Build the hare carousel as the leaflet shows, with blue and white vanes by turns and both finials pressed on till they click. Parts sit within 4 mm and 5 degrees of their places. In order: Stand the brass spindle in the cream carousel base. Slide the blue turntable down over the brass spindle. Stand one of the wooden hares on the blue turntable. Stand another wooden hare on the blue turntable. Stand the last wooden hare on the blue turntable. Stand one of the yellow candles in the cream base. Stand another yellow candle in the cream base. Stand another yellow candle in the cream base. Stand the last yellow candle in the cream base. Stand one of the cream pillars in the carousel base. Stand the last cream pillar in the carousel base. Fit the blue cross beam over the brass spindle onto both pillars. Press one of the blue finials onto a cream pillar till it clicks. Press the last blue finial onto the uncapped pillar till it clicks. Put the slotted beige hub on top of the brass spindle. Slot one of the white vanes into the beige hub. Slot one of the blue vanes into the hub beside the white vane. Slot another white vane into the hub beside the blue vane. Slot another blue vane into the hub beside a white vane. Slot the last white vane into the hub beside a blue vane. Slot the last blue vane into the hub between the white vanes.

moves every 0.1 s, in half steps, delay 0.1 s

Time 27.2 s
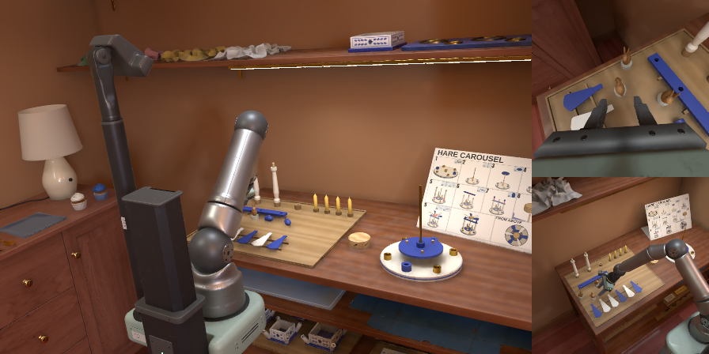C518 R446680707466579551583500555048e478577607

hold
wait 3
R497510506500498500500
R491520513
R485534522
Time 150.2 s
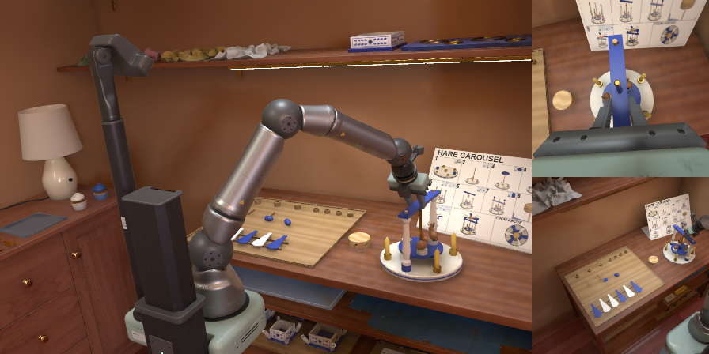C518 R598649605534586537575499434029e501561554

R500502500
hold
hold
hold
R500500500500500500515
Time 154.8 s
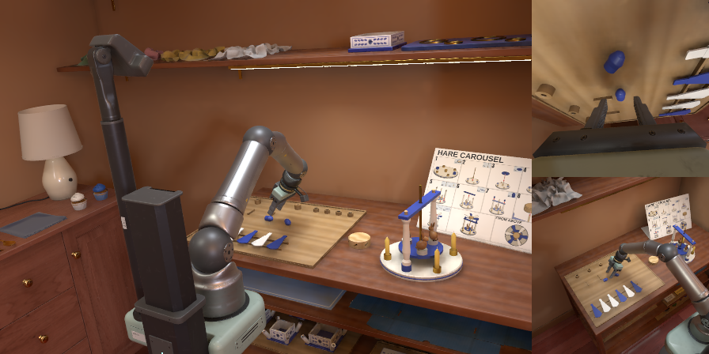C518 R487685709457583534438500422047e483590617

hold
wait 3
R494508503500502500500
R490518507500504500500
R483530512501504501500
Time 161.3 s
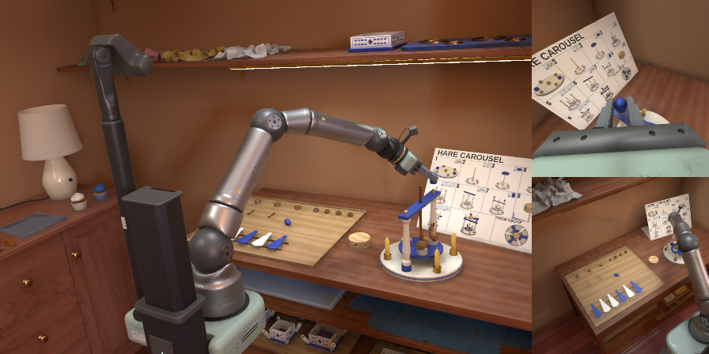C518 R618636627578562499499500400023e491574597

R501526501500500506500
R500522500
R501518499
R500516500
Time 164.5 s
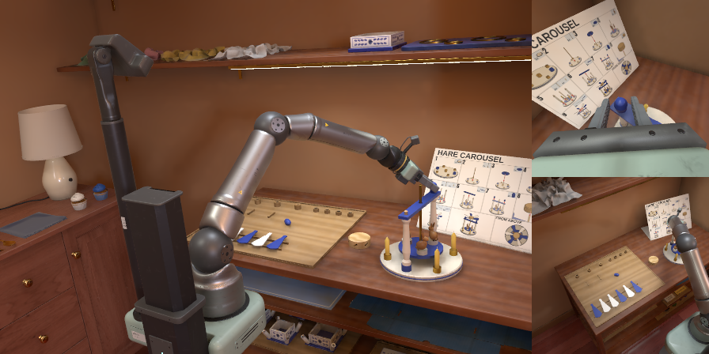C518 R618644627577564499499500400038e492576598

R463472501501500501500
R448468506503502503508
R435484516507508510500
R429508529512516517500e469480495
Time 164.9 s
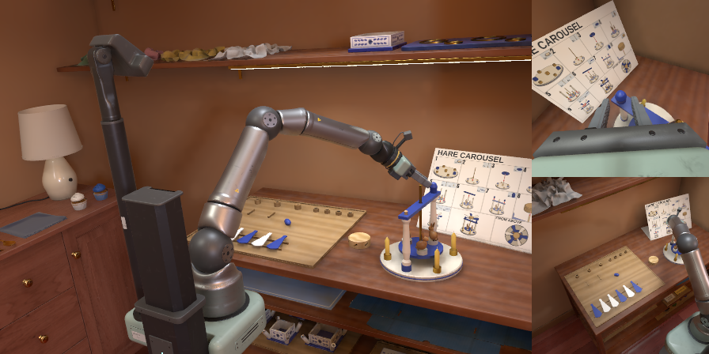C518 R609638628576565499497502400046e484570597

R422528539518522522500
R412540550522526526500
R408546554525526529500
R408546554525526532500
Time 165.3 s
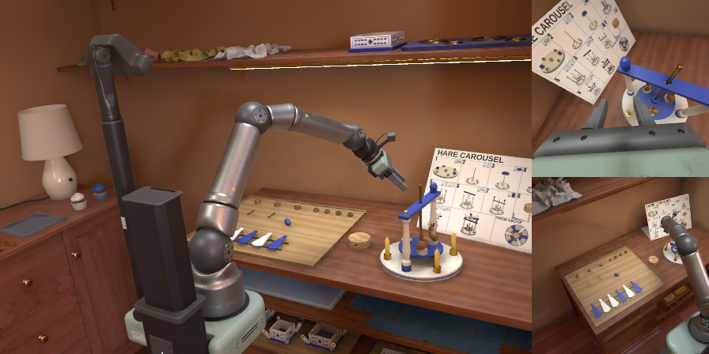C518 R591645638563578498479514403046e479568598

R407544553525528532500
R407544555524528530500
R407546555525526529500
R408544554525526529500
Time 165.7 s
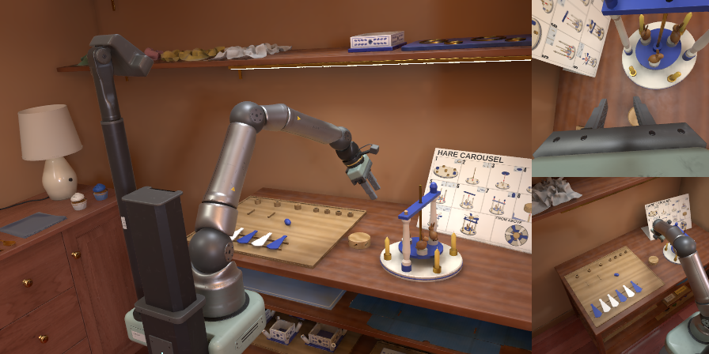C518 R570655650544590503455524414046e476568600

R408542554525526532500
R407542555525526532500
R407542555525526529500
R407540555525526529500
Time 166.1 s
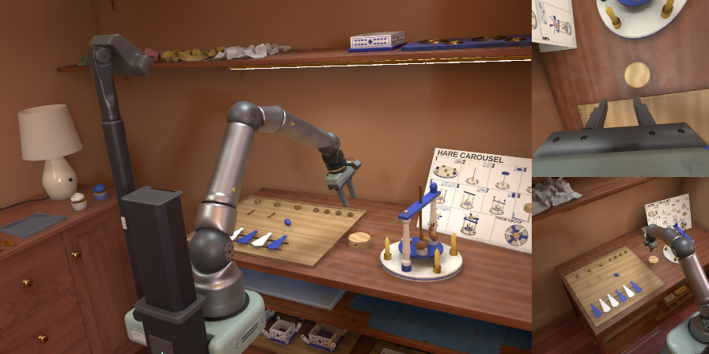C518 R550664662524596514433527430046e474568600

R408540557525526529500
R408540557526528530500
R409540560526528530500
R410538558525526529500
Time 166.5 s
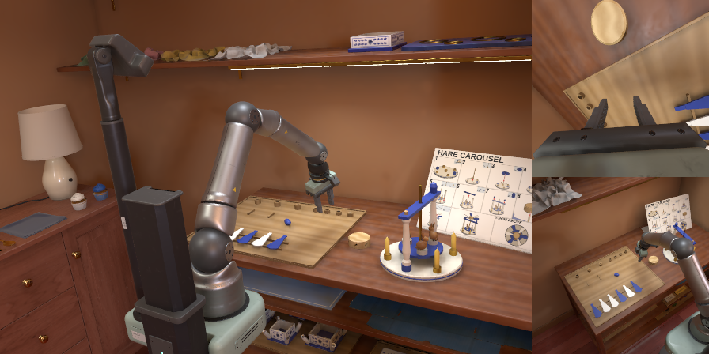C518 R529673674507595529415521451046e474569601

R411538557525526529500
R414536554525526529500
R425530548522522526500
R438524540518518522500
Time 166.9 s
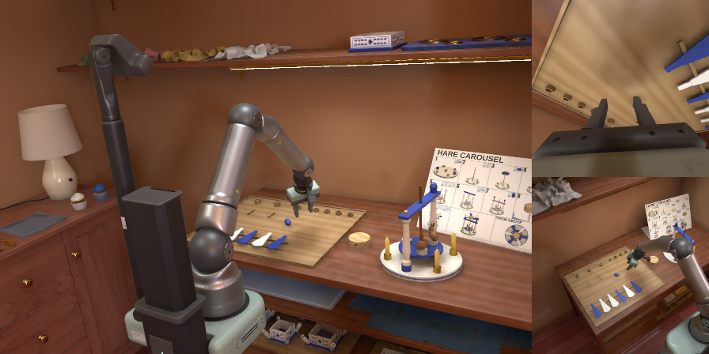C518 R510682687494589546404508472046e477571602

R456518530513512515500
R471512519509508508500
R486506509506504505500
R493502504
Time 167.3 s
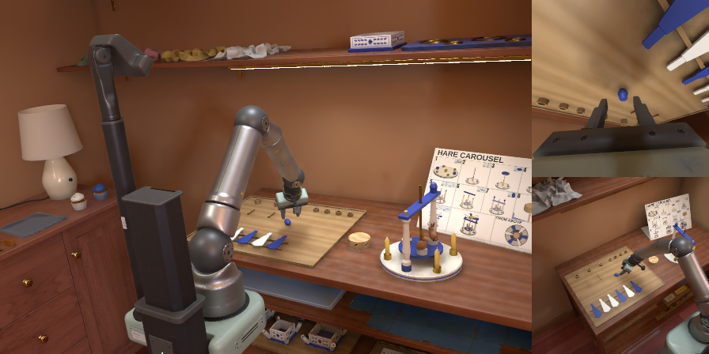C518 R501685692490584554402501481046e480572602

hold
R499500501500500500500
hold
hold
hold
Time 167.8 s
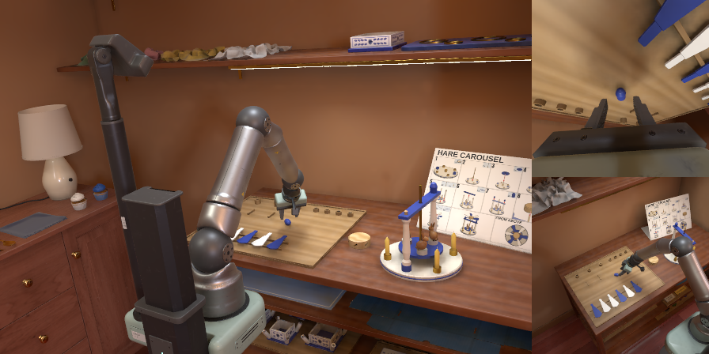C518 R501685693490583555402500482046e481572602

R499508504
R498520511
R496532519
R495536523
R495534523501498501500
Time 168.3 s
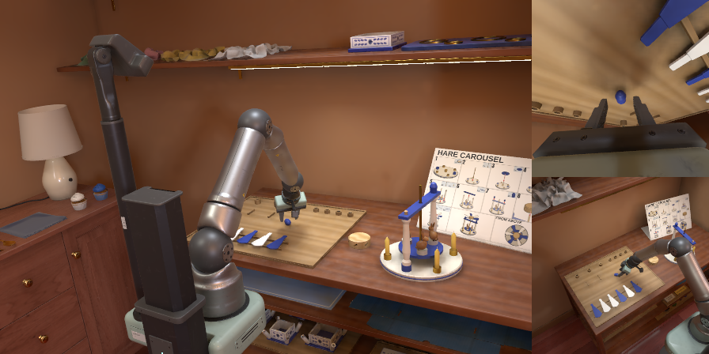C518 R500690696490583555402500482046e482577606

R496528519
R500516511501500499500
R497508506
hold
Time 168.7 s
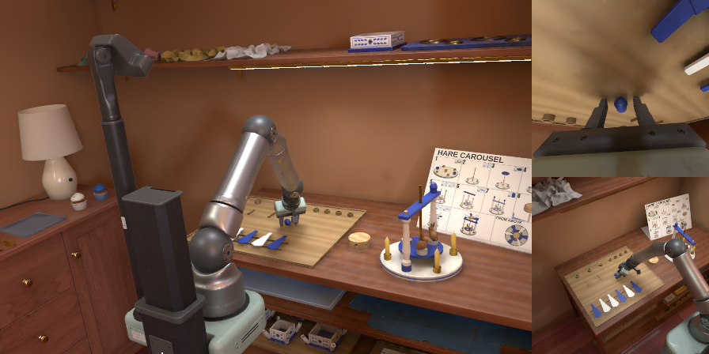C518 R499695699489583555402500481046e484581609

hold
hold
R500500500500500500460
R500500500500500500460
R500500500500500500468
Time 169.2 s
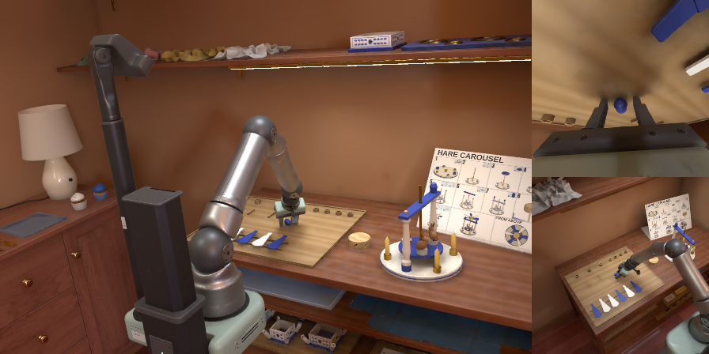C518 R499696699489583555402500481024e484581609

hold
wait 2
R500488500
R500478500
R501478493499498499500
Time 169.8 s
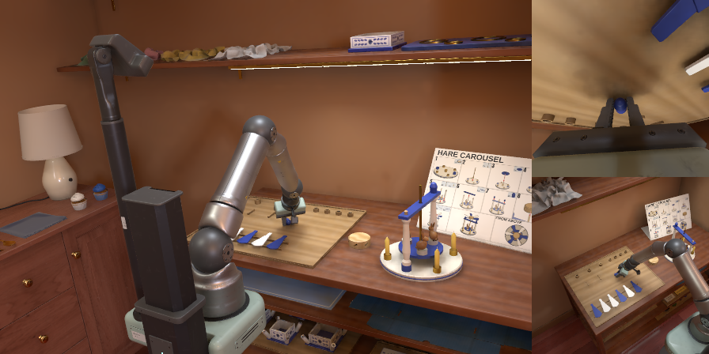C518 R499694699489583555402500481023e483579608

R504480484496496496500
R508476471491494492500
R511474456490490488500
R522468441485484483500
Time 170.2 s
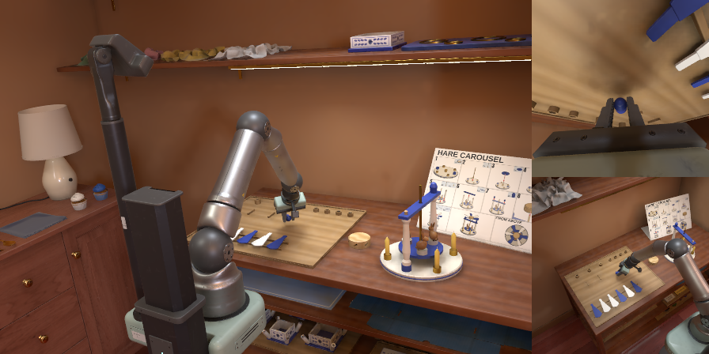C518 R500689694491585551403504477023e477574605

R533462430481480479500
R539460424481480477500
R546462422479480475500
R553466423478480477500
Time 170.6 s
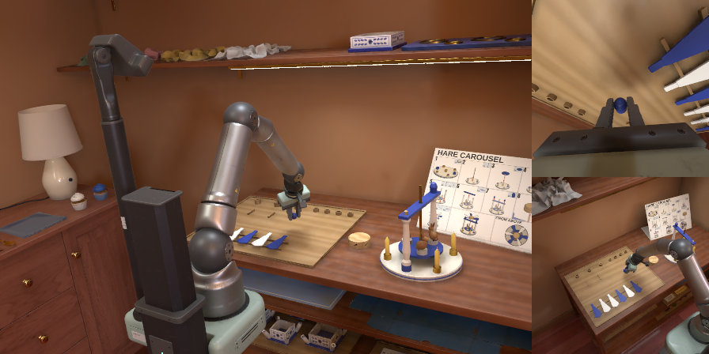C518 R508681679499592540409515462023e469566599

R557466427478480477500
R561468426478480477500
R563468427479478475500
R564468429479478475500
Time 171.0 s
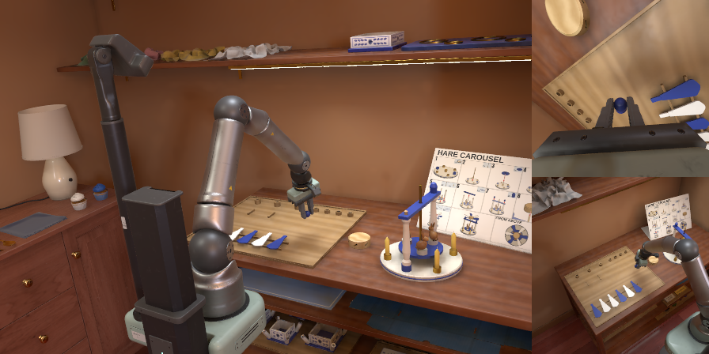C518 R521673663511596525419523446023e466561594

R563466427479480475500
R563466427479480475500
R566466427479480475500
R564466429479480478500
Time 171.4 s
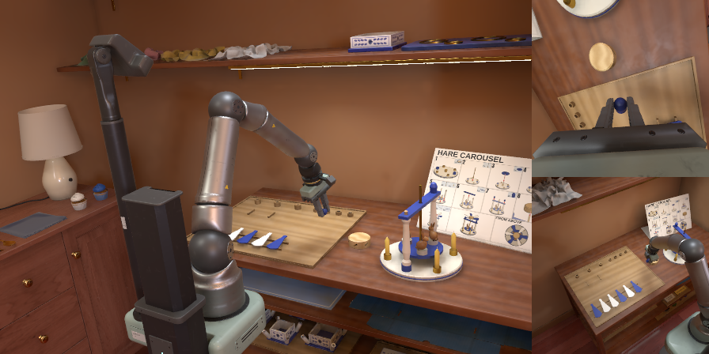C518 R535666646526596514434528430023e463557589

R564466429479480478500
R566466430479480475500
R563466430479480475500
R563464430479480475500
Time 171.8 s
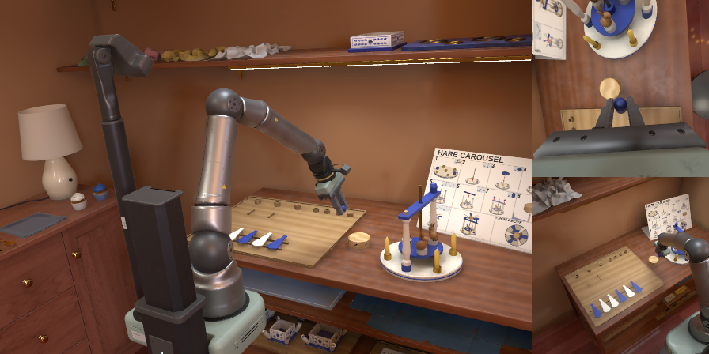C518 R549658631541591505451526417023e462555585

R564462429481480477500
R563464430481480477500
R564464431481480477500
R563464433479480475500
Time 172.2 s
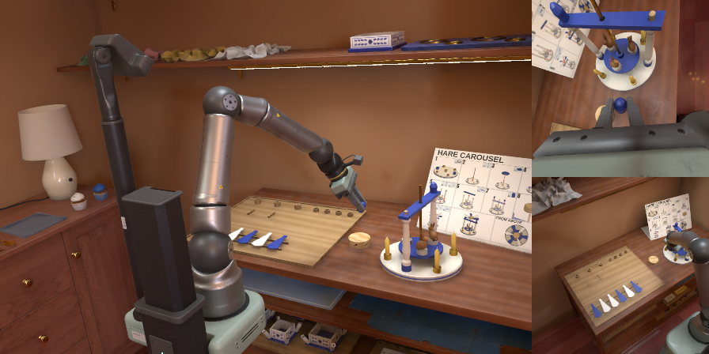C518 R563650615556583500470520407023e462553581

R564464431479480475500
R563462433481480477500
R562464434481480477500
R553468443484482479500
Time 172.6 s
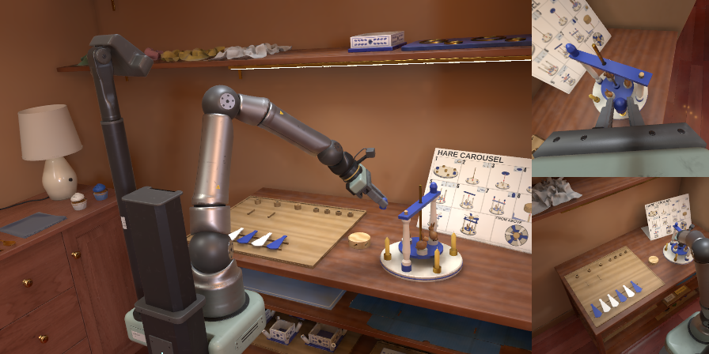C518 R577642600570571498487509401023e462552580

R542474455487486482500
R529482467490492488500
R518488481494494492500
R511492488
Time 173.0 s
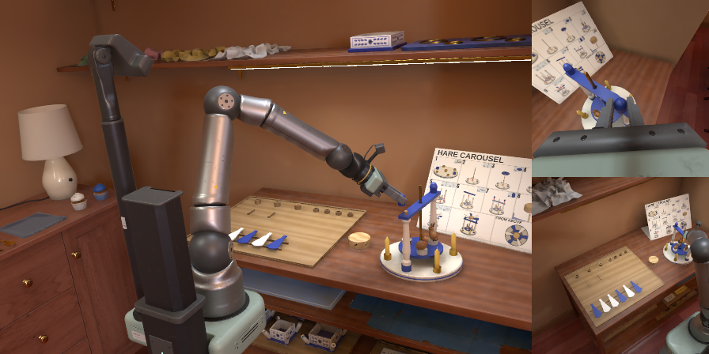C518 R585637591578563499498501400023e462553582

R505496494499498499500
hold
hold
hold
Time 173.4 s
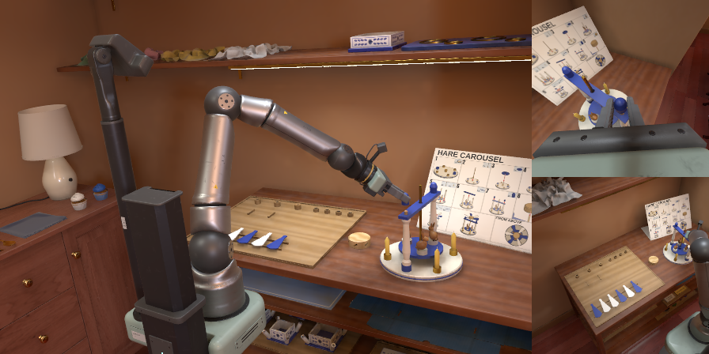C518 R586636590579562499499500400023e463553581

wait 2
R501512499
R504522498
R503524500501500501500
R500522500
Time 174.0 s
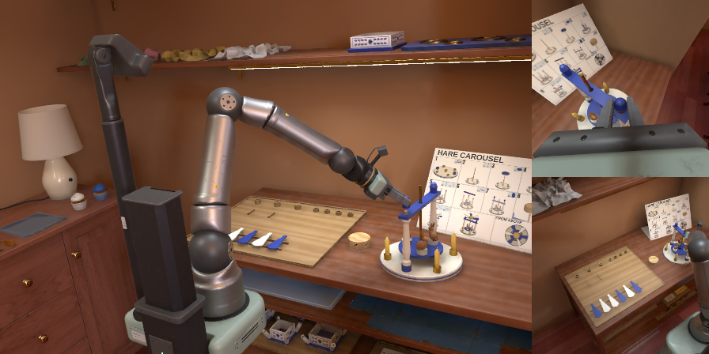C518 R587640590578562500499500400023e464555584

R500518497
R500516500
R500514500
R500514500
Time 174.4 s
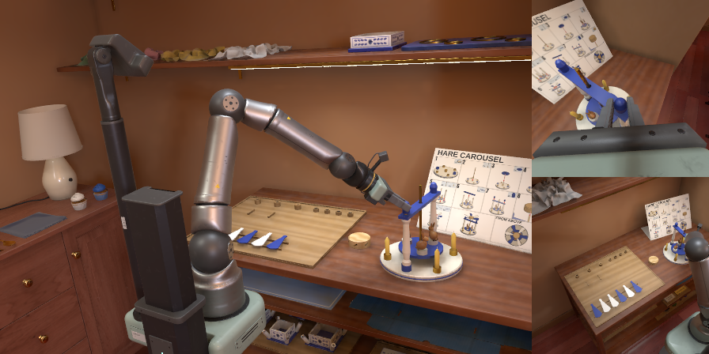C518 R587643590578562500499501400023e465557587

R500514500
R500516500499500501500
R500522500
R500524500
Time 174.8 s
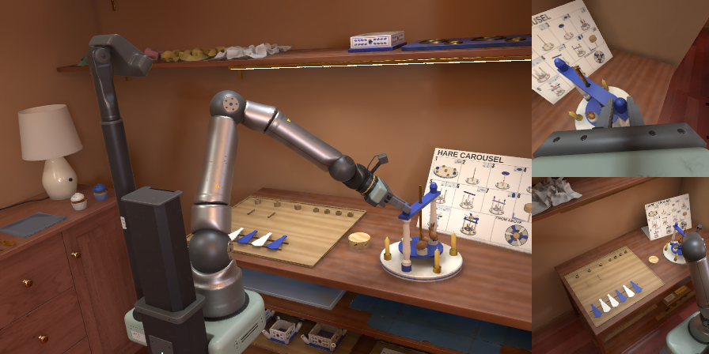C518 R587644590579561500499501400023e465558590

hold
hold
R499512499
R500504500
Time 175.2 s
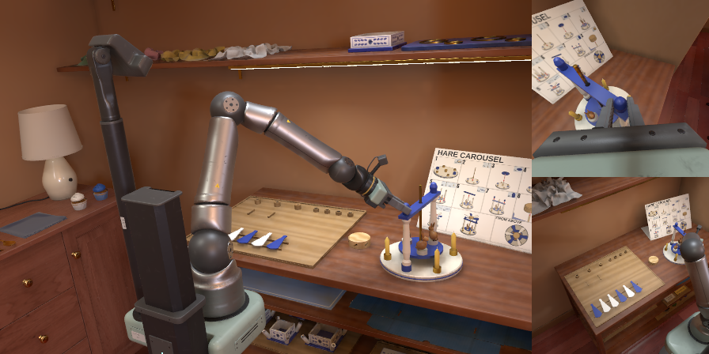C518 R587645590579561500499501400023e465559590

R500498500
R501494499
R500492500
R500494500
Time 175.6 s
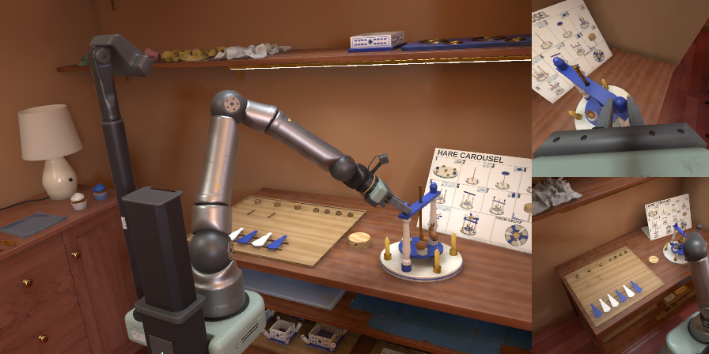C518 R587644590578562499499500400023e466557587

hold
hold
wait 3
R499504499
R499506499
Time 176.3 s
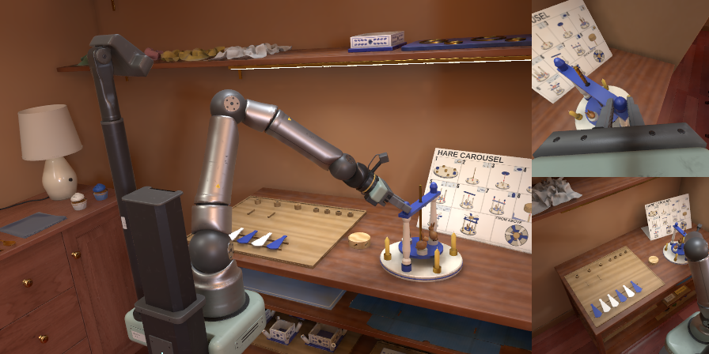C518 R587644590578562500499500400023e466557587

R500506500
R500504500500500500515
hold
hold
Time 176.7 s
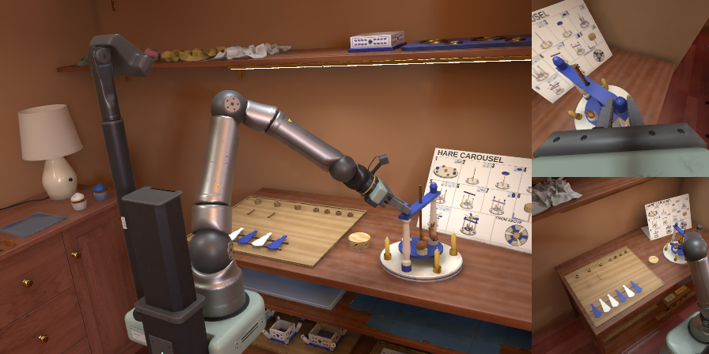C518 R587645590578562500499501400038e466558588

hold
R499498501
R492492500
R482486499
R468478502
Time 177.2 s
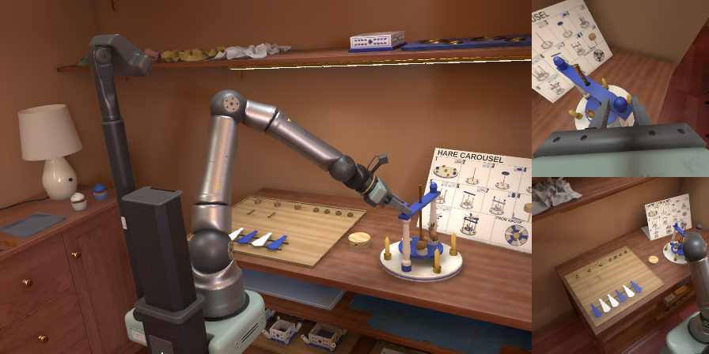C518 R585644590578562500499500400038e463556587

R456474508499500501540
R455490521499498504540
R462514538497494509540
R469540556498490511531
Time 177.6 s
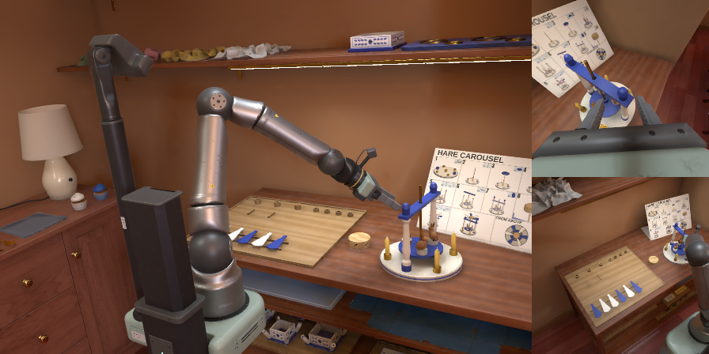C518 R576641593577564500501500400083e456554584

R473558570498488514500
R473568579498486517500
R470570582498486517500
R469568580498486517500
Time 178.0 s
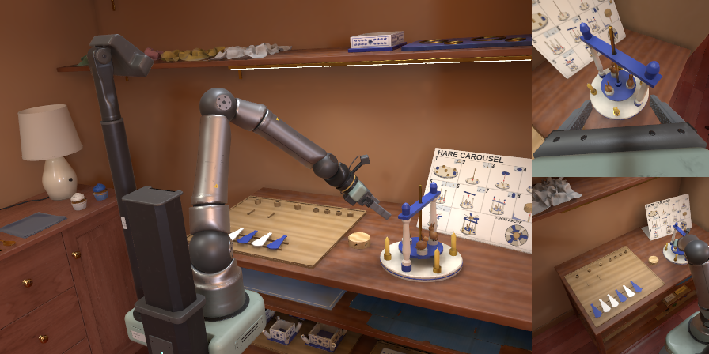C518 R570654609569572506510498401104e462556587

R469570580498486517500e543516513
R470568579498486517500
R469568580498486517500
R469568580498484517500
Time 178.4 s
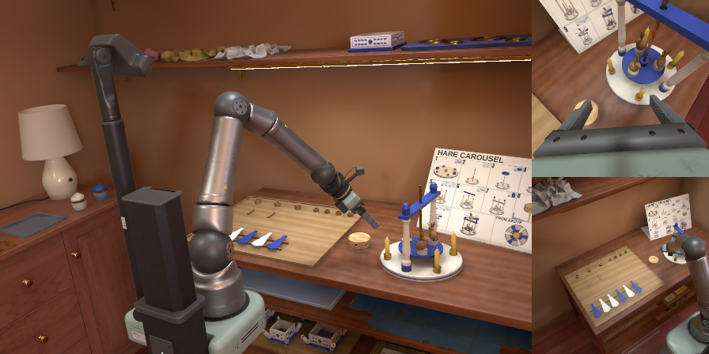C518 R563669627559580510520498402104e471561592

R471566577499486516500
R474558566499488513500
R478546553499490510500
R486532536500492508500
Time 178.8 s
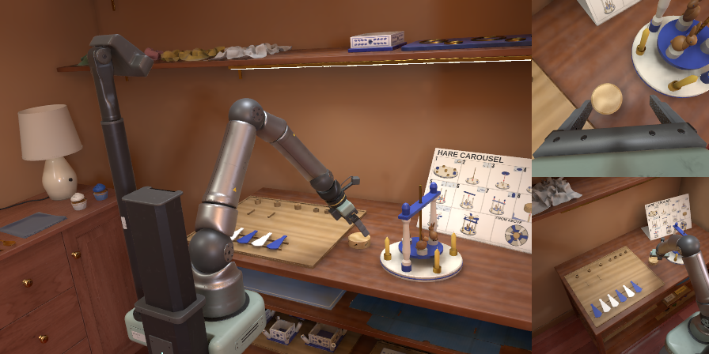C518 R557682642549586514530499405104e479567597

R491520524500494506500
R496510513500498503500
R497504506
R499502501
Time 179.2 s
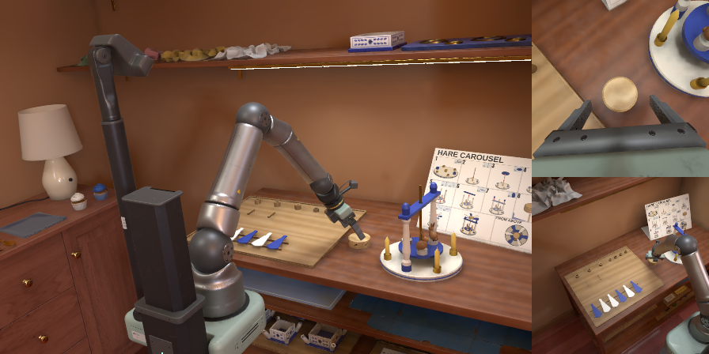C518 R555686647545588516533500406104e481569598

hold
hold
R501500499
hold
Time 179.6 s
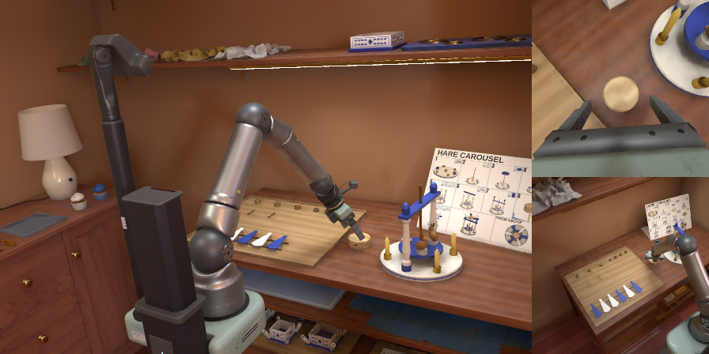C518 R555686647545588516533500406104e481569598

hold
hold
R504510501
R510520501499498501500
R516532504
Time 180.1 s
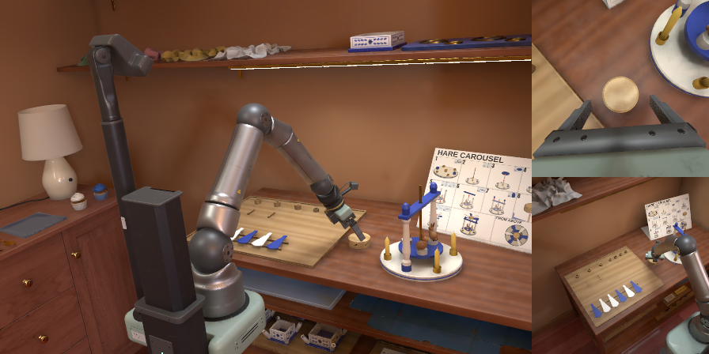C518 R556689647544588515533500406104e483571599

R519538506
R517536508
R516528504
R509518503
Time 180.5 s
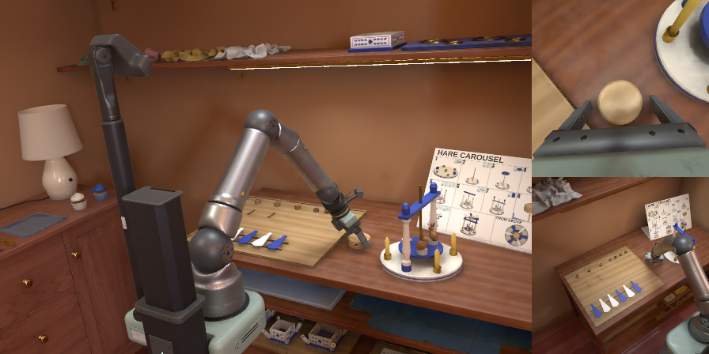C518 R560696649544588515534500406104e487577603

R504510501
hold
hold
R499500501501500501460
